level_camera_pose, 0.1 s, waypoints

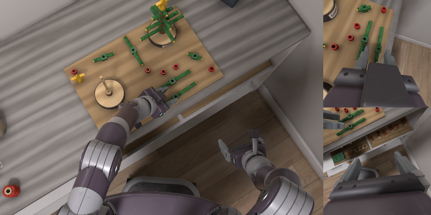R 248 1193 168, -17 80 57, 96 0 29, 94. L 33 1278 335, 56 71 43, 62 -2 -78, 44. Base. Camera 2163, 1 97 22, 100 -1 0
R562798292483580557596500529094 L508820334556571543562498422044 B500500500

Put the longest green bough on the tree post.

L511822334558570542558500419044
